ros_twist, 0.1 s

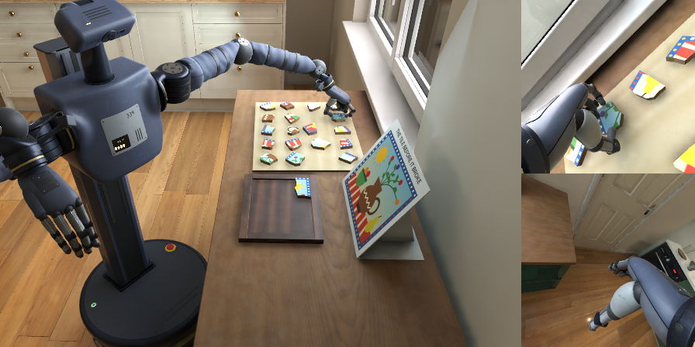R 420 -320 313, 0 0 -100, 100 0 0, 96, tips 15 -12 123, 21 106 124, 4 106 125, -13 107 122, -28 104 102. L 339 821 21, -1 0 -100, -87 -50 1, 30, tips 16 -16 108, 16 -78 108, 6 -43 66, -10 -40 58, -21 -40 53. Base. Camera 1071 -532 891, -51 60 -61, 77 64 -1

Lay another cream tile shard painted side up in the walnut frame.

right_twist: {linear: {x: 0.000, y: 0.000, z: 0.000}, angular: {x: 0.00, y: 0.00, z: 0.00}}
right_gripper: {position: 0.096}
right_thumb: {thumb_x: 0.000, thumb_y: 0.000, thumb_z: 0.000}
right_index: {index_x: 0.000, index_y: 0.000, index_z: 0.000}
right_middle: {middle_x: 0.000, middle_y: 0.000, middle_z: 0.000}
right_ring: {ring_x: 0.000, ring_y: 0.000, ring_z: 0.000}
right_little: {little_x: 0.000, little_y: 0.000, little_z: 0.000}
left_twist: {linear: {x: -0.004, y: -0.012, z: 0.062}, angular: {x: 0.00, y: 0.01, z: -0.09}}
left_gripper: {position: 0.015}
left_thumb: {thumb_x: 0.000, thumb_y: 0.000, thumb_z: 0.000}
left_index: {index_x: 0.000, index_y: 0.000, index_z: 0.000}
left_middle: {middle_x: 0.000, middle_y: 0.000, middle_z: 0.000}
left_ring: {ring_x: 0.000, ring_y: 0.000, ring_z: 0.000}
left_little: {little_x: 0.000, little_y: 0.000, little_z: 0.000}
cmd_vel: {linear: {x: 0.000, y: 0.000}, angular: {z: 0.00}}
